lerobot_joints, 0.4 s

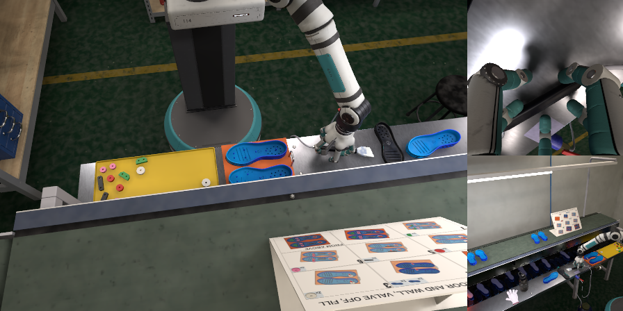R joints -38 71 64 0 45 -127, 580 412 20, 0 0 -100, -97 25 0, 65, tips 0 -40 147, 38 -12 146, 24 32 147, -24 33 147, -39 -12 147. Torso joints 764. Base. Camera 1037 -17 1035, -43 6 -90, 15 99 0
{"j1.pos": -38.4, "j2.pos": 70.6, "j3.pos": 64.2, "j4.pos": 0.1, "j5.pos": 45.0, "j6.pos": -127.1, "grip.pos": 41, "thumb_x.pos": 0.0, "thumb_y.pos": -40.2, "thumb_z.pos": 146.8, "index_x.pos": 38.4, "index_y.pos": -12.5, "index_z.pos": 146.3, "middle_x.pos": 23.9, "middle_y.pos": 32.4, "middle_z.pos": 146.7, "ring_x.pos": -23.7, "ring_y.pos": 32.8, "ring_z.pos": 146.8, "little_x.pos": -38.9, "little_y.pos": -12.5, "little_z.pos": 146.9, "t1.pos": 763.7, "forward.pos": 0.0, "left.pos": 0.0, "turn_left.pos": 0.0}

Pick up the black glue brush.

{"j1.pos": -38.3, "j2.pos": 71.6, "j3.pos": 63.5, "j4.pos": 0.1, "j5.pos": 44.5, "j6.pos": -127.1, "grip.pos": 41, "thumb_x.pos": 0.0, "thumb_y.pos": -40.4, "thumb_z.pos": 146.8, "index_x.pos": 38.7, "index_y.pos": -12.5, "index_z.pos": 146.4, "middle_x.pos": 23.9, "middle_y.pos": 32.4, "middle_z.pos": 146.8, "ring_x.pos": -23.3, "ring_y.pos": 32.7, "ring_z.pos": 146.2, "little_x.pos": -38.7, "little_y.pos": -12.8, "little_z.pos": 146.1, "t1.pos": 763.7, "forward.pos": 0.0, "left.pos": 0.1, "turn_left.pos": 0.0}
